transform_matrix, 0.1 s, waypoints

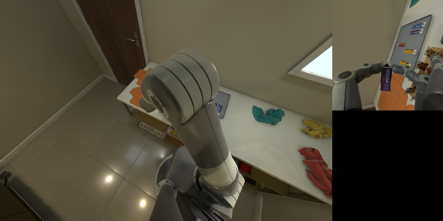R 490 289 1077, 84 -39 -37, -48 -24 -84, 23, tips 0 -26 158, 30 113 166, 0 20 159, -30 114 166. Base. Camera 0 184 1658, 45 21 -87, 41 -91 0
matrix: -0.242 -0.479 0.844 0.490 -0.888 -0.241 -0.391 0.289 0.391 -0.844 -0.368 1.077; gripper: 0.023; thumb: 0.000 -0.026 0.158; index: 0.030 0.113 0.166; middle: 0.000 0.020 0.159; ring: -0.030 0.114 0.166
base: 0.000 0.000 0.000

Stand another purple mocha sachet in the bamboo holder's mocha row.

matrix: 0.016 -0.375 0.927 0.431 -0.353 -0.869 -0.345 0.351 0.935 -0.322 -0.146 1.051; gripper: 0.020; thumb: 0.000 -0.025 0.157; index: 0.030 0.114 0.166; middle: 0.000 0.019 0.159
